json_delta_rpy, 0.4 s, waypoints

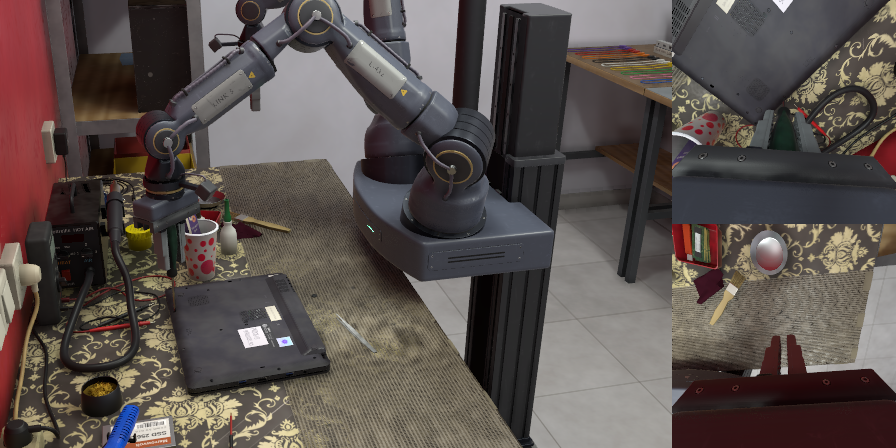R 341 -378 232, 0 0 -100, 0 -100 0, 8. L 572 179 125, 0 1 -100, 73 68 0, 26. Base. Camera 588 1452 747, -22 -89 -41, -97 23 1

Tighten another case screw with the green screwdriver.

{"right": {"position": {"x": 0.8, "y": 0.2, "z": 0.6}, "grip": 0.08}, "left": {"position": {"x": 1.7, "y": 0.8, "z": -2.7}, "rotation": {"roll": -0.3, "pitch": 0.2, "yaw": -52.1}, "grip": 0.00}, "base": {"forward": -0.1, "left": 0.0, "turn_left": 0.0}}
